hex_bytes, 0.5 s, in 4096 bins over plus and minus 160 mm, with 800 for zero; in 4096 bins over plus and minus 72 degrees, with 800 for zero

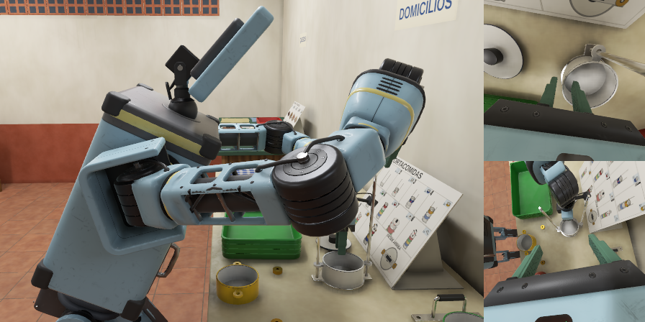R 270 213 809, -4 85 53, 100 0 7, 90. L 279 511 986, 1 100 0, -7 0 -100, 28. Base. Camera 580, 0 25 97, 100 0 0

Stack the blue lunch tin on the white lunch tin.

8008008008008008002F17E26FA5F2800800800BE4800800800
